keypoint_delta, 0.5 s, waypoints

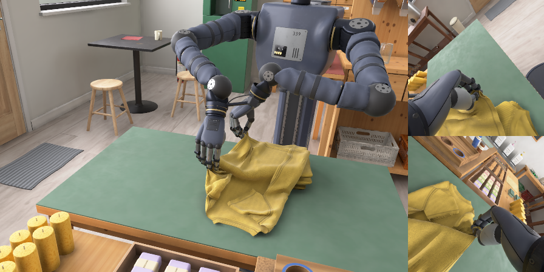R 50 488 853, 1 100 7, -22 7 -97, 0, tips 14 51 120, 21 59 127, 3 57 126, -13 49 122, -28 51 109. L 156 474 1041, 20 98 -4, 96 -20 -18, 0, tips 13 -50 120, 25 -55 125, 3 -57 126, -13 -49 122, -28 -51 110. Base. Camera 583, 1 43 91, 100 -3 0

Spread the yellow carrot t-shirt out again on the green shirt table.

R538500479499500499502500498t505522487i499477490m501488494r500500500l500500500 L523500482502501507502501504t506479488i495518492m501512494r500500500l500500500 B500500470
